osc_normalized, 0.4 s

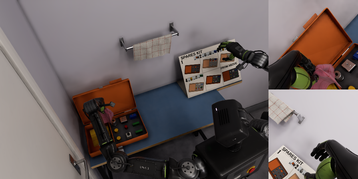R 462 -312 352, 70 8 -71, 70 9 71, 46, tips 15 16 125, 21 77 125, 4 77 125, -13 78 122, -28 80 109. L 584 433 195, 11 -1 -99, -92 37 -10, 0, tips 15 -39 123, 20 -53 125, 4 -53 125, -13 -48 122, -28 -49 109. Base. Camera -305 486 1152, 69 -21 -69, -42 -89 -15

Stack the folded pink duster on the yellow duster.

[0.000, 0.000, 0.000, 0.000, 0.000, 0.000, 0.03, 0.000, 0.000, 0.000, 0.000, 0.000, 0.000, 0.000, 0.000, 0.000, 0.000, 0.000, 0.000, 0.000, 0.000, 0.000, 0.136, 0.314, -0.122, 0.012, -0.017, 0.110, 0.99, 0.000, 0.000, 0.000, 0.000, 0.000, 0.000, 0.000, 0.000, 0.000, 0.000, 0.000, 0.000, 0.000, 0.000, 0.000, 0.000, 0.000, 0.000]
